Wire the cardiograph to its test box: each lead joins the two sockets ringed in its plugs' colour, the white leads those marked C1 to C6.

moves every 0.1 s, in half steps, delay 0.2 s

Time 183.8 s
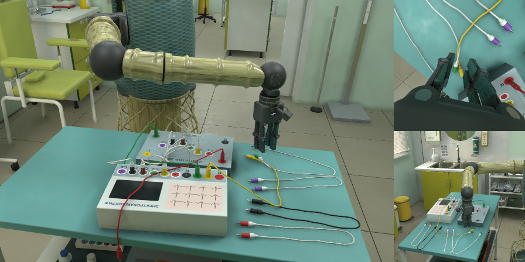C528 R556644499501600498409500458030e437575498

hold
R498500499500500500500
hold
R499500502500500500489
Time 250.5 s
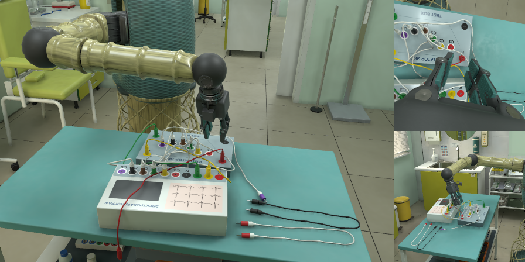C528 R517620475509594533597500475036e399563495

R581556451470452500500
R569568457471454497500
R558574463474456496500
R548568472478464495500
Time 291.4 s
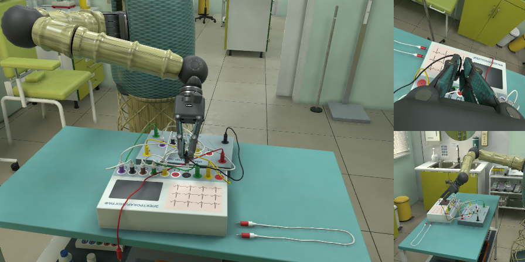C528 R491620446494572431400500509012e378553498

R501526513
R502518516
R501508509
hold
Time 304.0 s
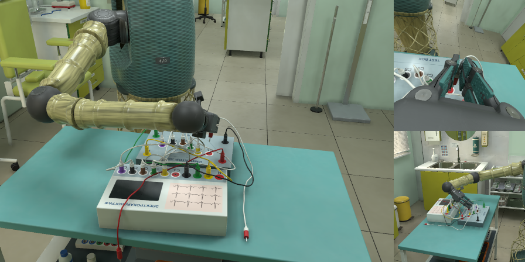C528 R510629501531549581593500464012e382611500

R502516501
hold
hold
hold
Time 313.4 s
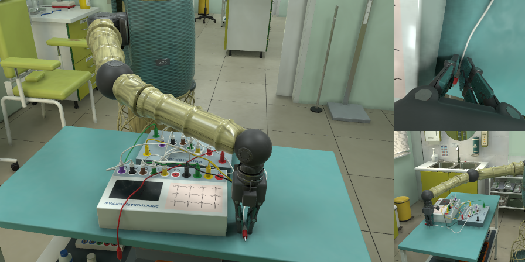C528 R530659423500600500600500492012e438589499

hold
R502488501
R504474500
R507456499500504500500
R510446497503510499500
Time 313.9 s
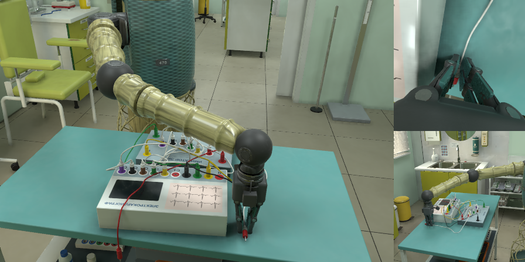C528 R530657423500600500600500492012e438587499

R510444497507520499500
R507452499512530498500
R506454500512542496500
R504452500515550495500
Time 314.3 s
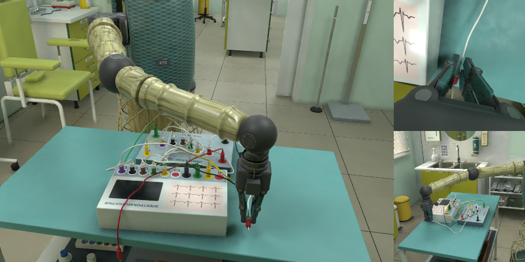C528 R532646423501600504598500481012e442582500

R504446500516554493500
R506446500515556491500
R504448500515556489500
R499450502514556486500
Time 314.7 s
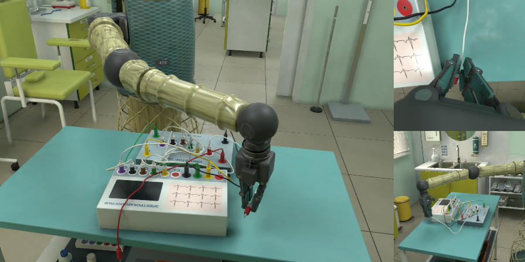C528 R533636423508599513584500446012e443578500

R494454504513558484500
R486456507511558483500
R478462512509556482500e388514478
R473466519508558481500e377520480
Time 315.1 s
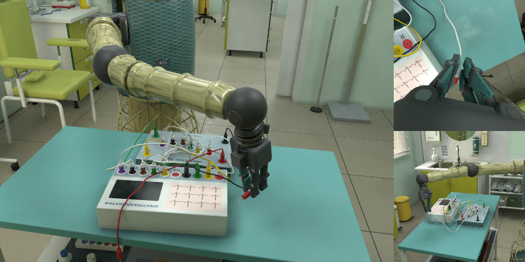C528 R533624423527595515548500413012e429577497

R466470520506558481500
R460472523504556480500
R460474525502556479500
R460476525500556478500
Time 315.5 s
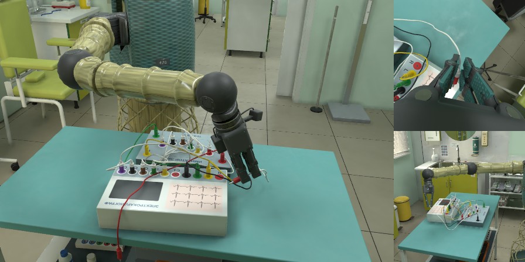C528 R527618427541591504512499401012e403579494

R460476525498556480500
R458474524497558481500
R458474524494558482500e416488515
R458478524492556484500e429490514
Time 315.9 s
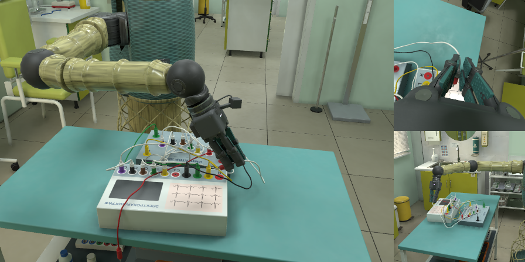C528 R518612432552583483469499405012e379577496

R457482521491558485500e442488515
R455482520489558485500e456486512
R454494522488558487500e463498511
R453488520486558488500e482496506
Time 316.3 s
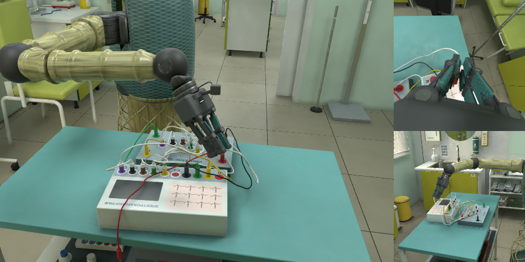C528 R508608437548575455432500426012e366575499

R452498521484558491500e497504501
R452500521483558493500e505504498
R450500521484558496500e518502494
R453500520484556498500e527500492
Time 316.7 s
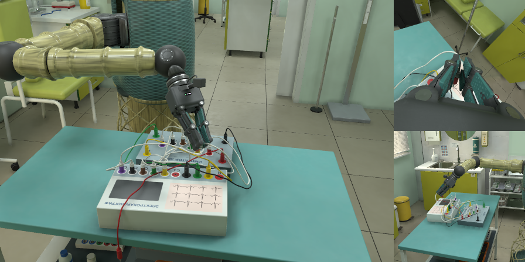C528 R498606441530565430408500461012e362576500

R461506516487548501500e530504491
R467514512488540502500
R475530509491528501500
R482548508493518501500
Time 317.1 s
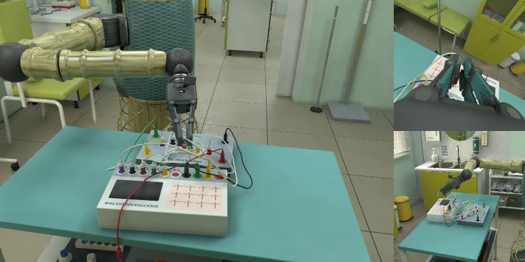C528 R488606445503555417400501497012e367577498

R487560505
R492562503497504501500
R494558504
R496550505497500501500
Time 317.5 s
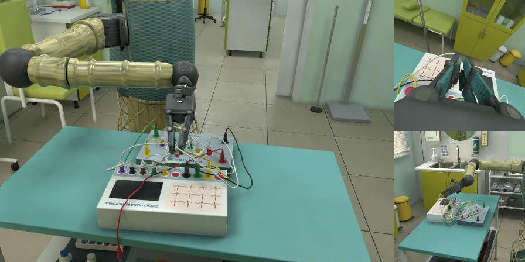C528 R484617447493551414400500508012e369582498

R497538507
R501524509
R502510505
hold
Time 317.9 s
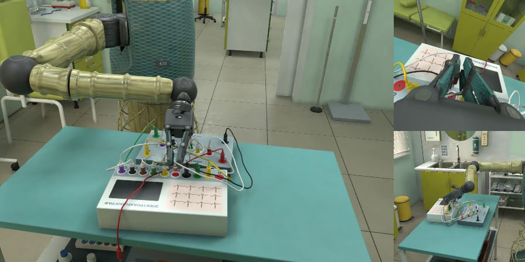C528 R484627448493550414400500508012e369586498

hold
hold
R498500504
R497502514
R495504524
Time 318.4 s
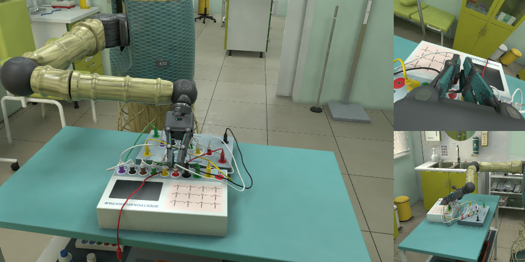C528 R484628449493550414400500508012e369586498

R497508518
R500512506
R502514501
R500512500
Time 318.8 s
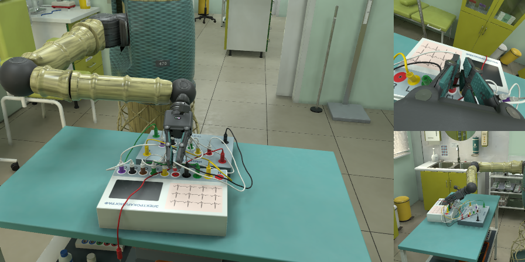C528 R483629452493550414400500508012e368587498

R500508500
R500506500
R501508498
R499508497
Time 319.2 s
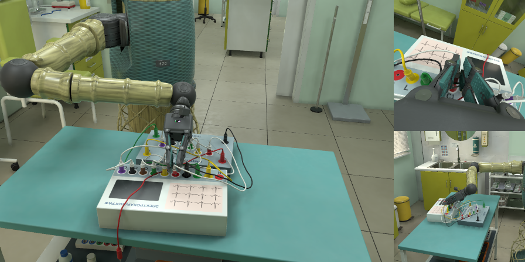C528 R483631452493550414400500508012e368588498

R498508499
hold
R499510502
R500510504
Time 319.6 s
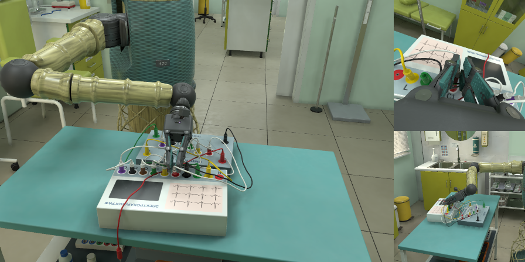C528 R483632452493550414400500508012e368588498

R501508507506500500500
R502506512513500501500e497506501
R502506516515500500500e495510502
R501506518518500499500e493502501
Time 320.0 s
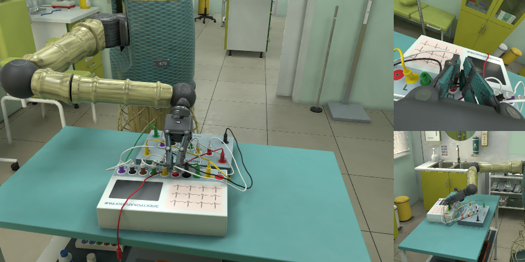C528 R483632452493551414400500509012e368589498

R501508518518498499500e497498501
R502508516517498501500e497504501
R502508516515500500500e500502500
R501508513513500501500e500502500
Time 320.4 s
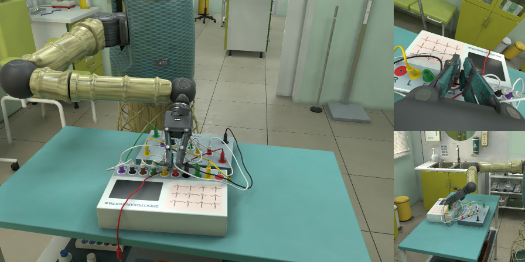C528 R483631454494559419400501508012e367589499

hold
R501504507
R501504507504500500500
hold
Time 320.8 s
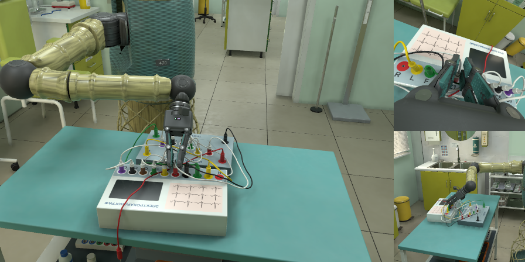C528 R483632455494563423400500508012e367589499

hold
R501508503
R500510500
R500514500
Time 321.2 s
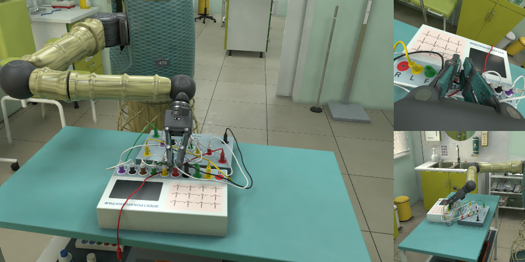C528 R483632455494563423400500508012e367589499

R501518498
R501520498
R499522497
R499520497
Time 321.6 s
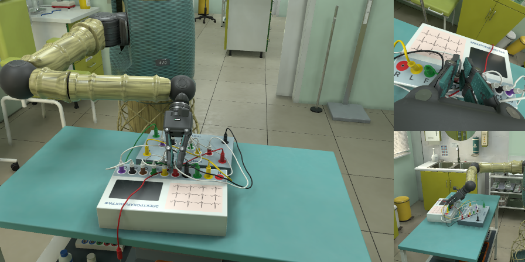C528 R483633455494564424400500508012e367590499

R499518497
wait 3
R500510500
R500504500
R500500500
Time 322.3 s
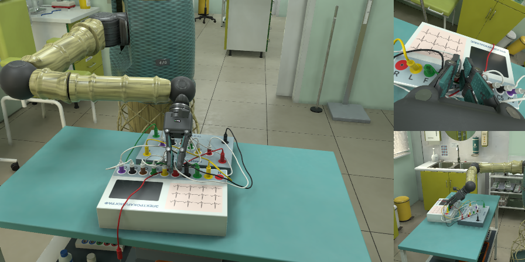C528 R483634455494564423400500508012e367590499

R500498500
R499500502
R499502502500500500510
R499502502500500500507
hold
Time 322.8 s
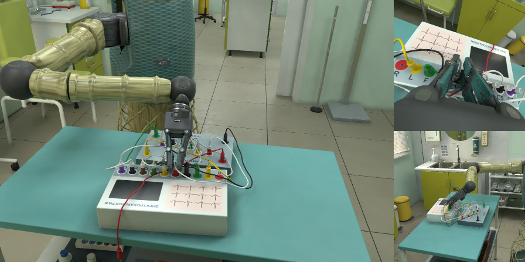C528 R483634455494564424400500508012e367590499

R500502500
R499500502
R500492511
R502484522
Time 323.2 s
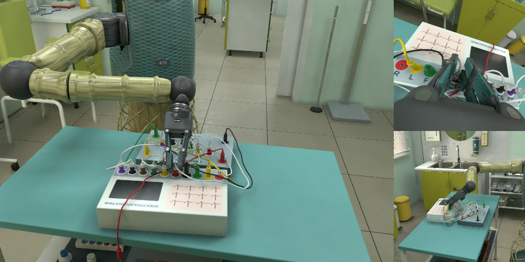C528 R483634455494564424400500508018e367590499

R503470534
R503456540502502501500
R502440533511504500500
R501428520518504499500
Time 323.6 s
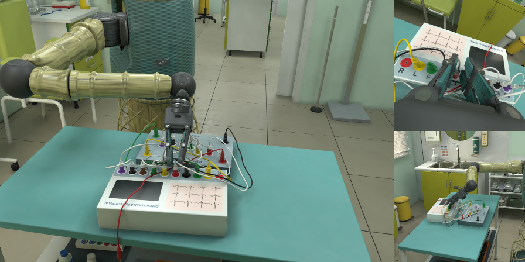C528 R484629460494564423400500508018e368587498

R492428494522506498500e498470499
R482444471527508498521e488478502
R465468449531508498500e476488505
R450484432532510496500e468496509
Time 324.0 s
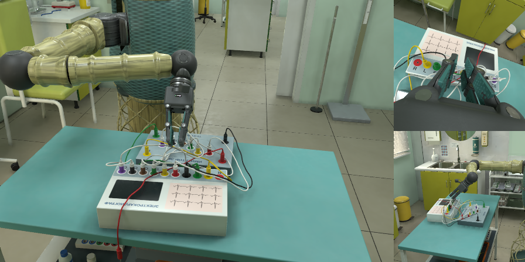C528 R482614460492576435401500513020e367581498

R441498422535510493500e470506509
R438500414538512492500
R439510412538512492500
R441526417538512492500
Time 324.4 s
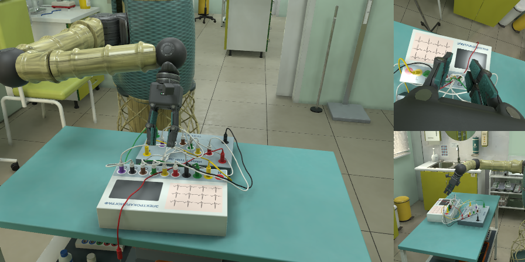C528 R471612446491589455402500519040e361580500

R447540424536512491500e502528501
R454554433534512490500
R467558450530510491500
R478550463522508494500
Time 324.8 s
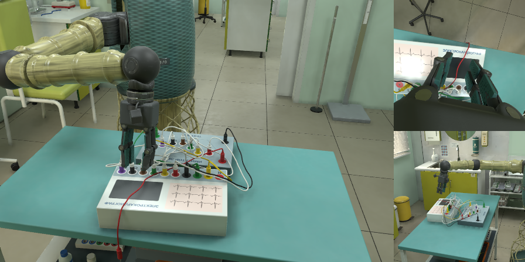C528 R459619429495598483404500529040e362585500

R488536478513504495500
R493522486508502497500
R494510493503502499500
hold
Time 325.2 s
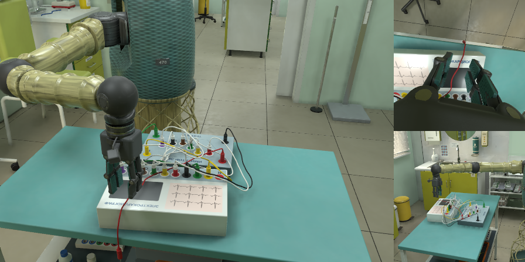C528 R454629421500600500406500533040e365589499

hold
hold
R497504490500494500484
R493508480500488500500
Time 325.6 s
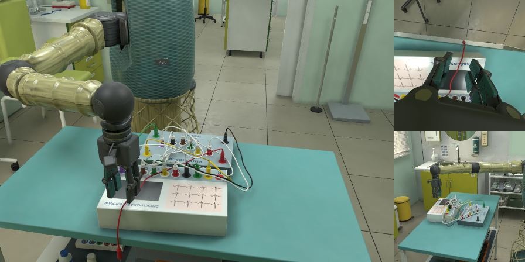C528 R453630421500600500406500534040e365589499

R488514467500482500500
R486520460500476500500
R488526465500478500500
R493528475497484501500
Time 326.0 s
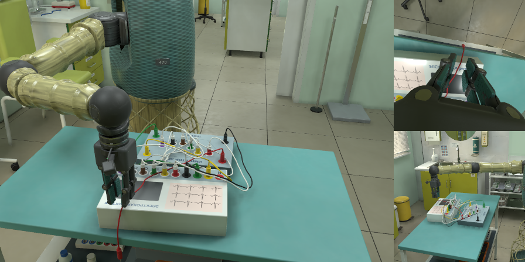C528 R451632415500600501403500524024e367589499

R495530487497492501500e504518500
R497532497
R502534501
R502532501
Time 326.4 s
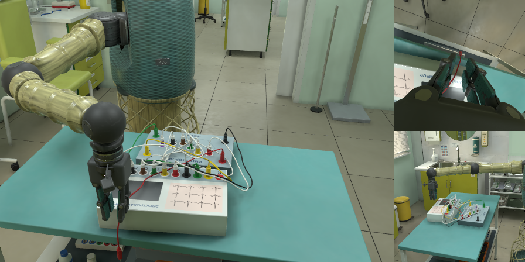C528 R449639411500600500401500514024e369592499

R502528501
R500520500
R500512500
hold
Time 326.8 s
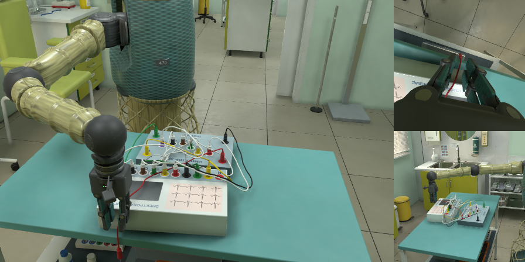C528 R450646410500600500401500514024e369595499

hold
R501498503500500500476
hold
hold
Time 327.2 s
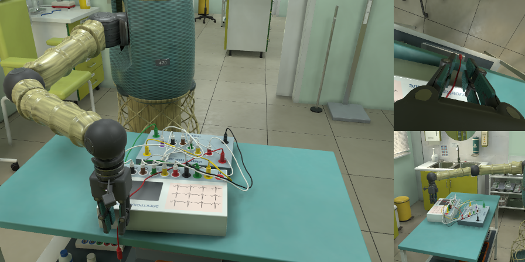C528 R450647410500600500401500514024e369595499

hold
hold
hold
hold
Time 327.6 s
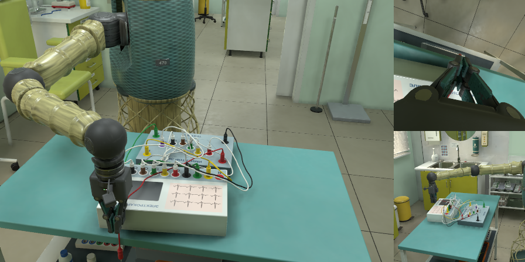C528 R450647411500600500401500514002e369595499

R500498500
R500486500498500499500
R500472500496500500500
R499458502490500503500
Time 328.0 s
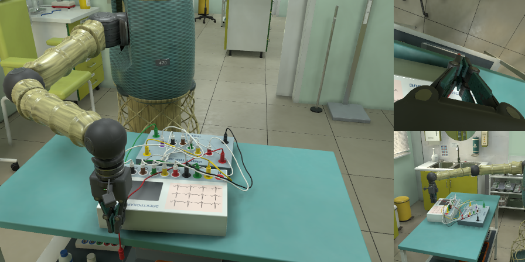C528 R449646410500600500401500514002e368595499

R500448504486498503500
R502438512477496504500e467480508
R503436519469494502500
R504438521464492503500
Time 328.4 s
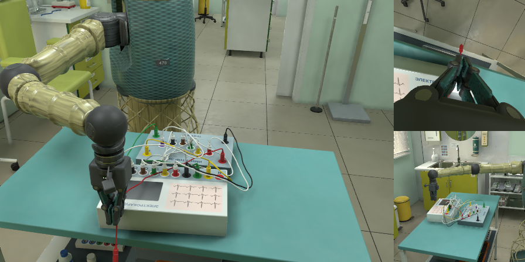C528 R449637411499600491401500513002e363590500

R507442525462488502500
R513448527462480502500
R516454530465476501500
R520456530467472497500
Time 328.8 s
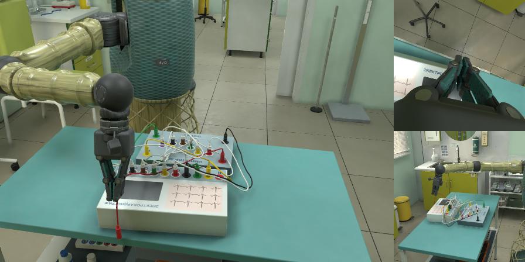C528 R451624416498593464400500505002e352585504

R523462529469470496500e452504523
R527472524476464496500e462508519
R533482516483458495500e470508516
R537492509491452496500e475510514
